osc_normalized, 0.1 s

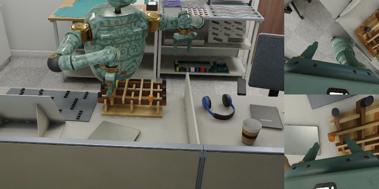R 478 -199 167, 0 -1 -100, -83 55 0, 85. L 353 316 244, 2 -1 -100, 1 -100 1, 85. Base. Camera 1801 -698 1007, -76 39 -52, 45 89 1

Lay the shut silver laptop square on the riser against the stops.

[0.047, 0.018, 0.113, -0.017, -0.014, 0.137, -0.54, 0.082, -0.043, 0.047, -0.018, -0.030, 0.019, -0.55, 0.000, 0.000, 0.000]
